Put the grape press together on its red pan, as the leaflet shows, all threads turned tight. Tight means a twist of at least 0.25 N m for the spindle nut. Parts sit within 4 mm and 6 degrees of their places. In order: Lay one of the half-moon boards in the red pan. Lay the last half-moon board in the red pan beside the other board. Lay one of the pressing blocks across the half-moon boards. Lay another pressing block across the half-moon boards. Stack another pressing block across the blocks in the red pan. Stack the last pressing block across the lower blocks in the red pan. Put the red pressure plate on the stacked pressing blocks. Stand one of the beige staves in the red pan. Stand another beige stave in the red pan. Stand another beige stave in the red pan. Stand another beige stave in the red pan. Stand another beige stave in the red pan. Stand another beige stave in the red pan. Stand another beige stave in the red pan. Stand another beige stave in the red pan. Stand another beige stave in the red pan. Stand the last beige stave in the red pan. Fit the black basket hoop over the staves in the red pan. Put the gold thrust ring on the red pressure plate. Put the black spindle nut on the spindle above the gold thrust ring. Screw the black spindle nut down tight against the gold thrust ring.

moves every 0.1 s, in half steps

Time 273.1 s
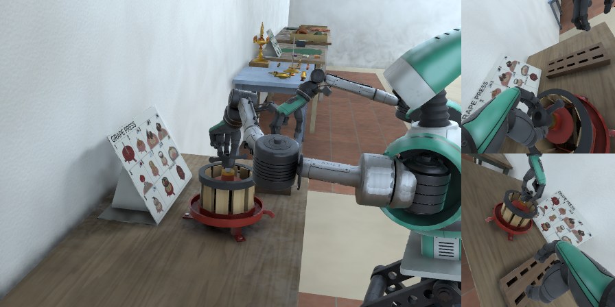C518 R558623669501600500407501464054t515512625i523581626m507582626r490540566l479539559e658592659 L508624605498600497533498405031t515477624i523430625m506432625r490457556l478459551e531589501

L500502500499582498500
L502502499499570498500e505512526
L502502499500556500500
L502502499500544500500
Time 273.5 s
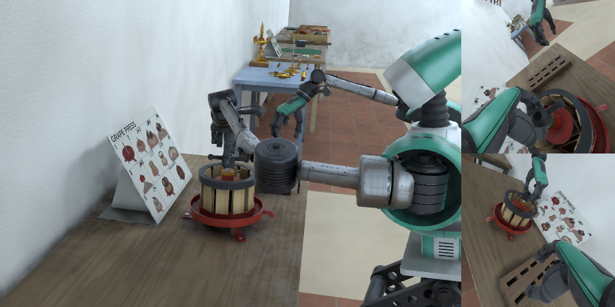C518 R558624669501600500407501464054t515512625i523581626m507582626r490540566l479539559e658592659 L508624605498600499486498401031t515477624i523430625m506432625r490457556l478459551e532592505

L502502499498534501500
L502502499498518501500
L502502499498506501500
hold
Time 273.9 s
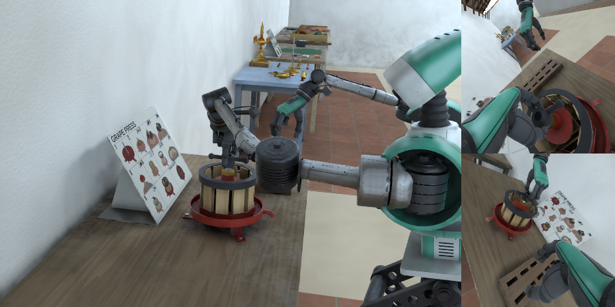C518 R558623669501600500407501464054t515512625i523581626m507582626r490540566l479539559e658592659 L508624605497600499474498404031t514477624i523430625m506432625r490457556l478459551e533593509

hold
L500498500500500500500
hold
hold
hold
L500498500500500500500
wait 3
Lt503468489m500514495
L502502499t501484496i499510498m500507498
L502504499498498501500t500501500i500499500m500500501
